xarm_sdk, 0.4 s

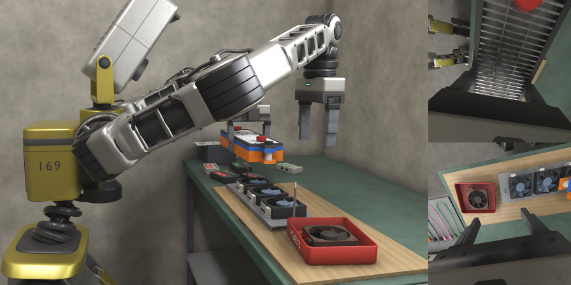R 467 -252 1076, 0 1 -100, -7 100 1, 88. L 431 92 1000, 0 0 -100, 100 2 0, 90. Base. Camera 89 -1013 1195, 21 96 -16, 98 -21 1
right.set_servo_cartesian([466.8, -252.1, 1075.5, 179.3, 0.1, -175.8])
right.set_gripper_position(680)
left.set_servo_cartesian([430.8, 92.1, 1000.3, -179.9, -0.1, 91.2])
left.set_gripper_position(693)
base.move(0.0, 0.0, 0.0)

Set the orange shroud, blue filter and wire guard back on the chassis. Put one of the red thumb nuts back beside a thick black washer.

right.set_servo_cartesian([468.2, -256.9, 1076.0, 179.5, 0.2, -175.8])
left.set_servo_cartesian([432.0, 26.8, 1001.4, -180.0, 0.0, 91.2])
left.set_gripper_position(630)
base.move(-0.1, 0.1, 0.0)
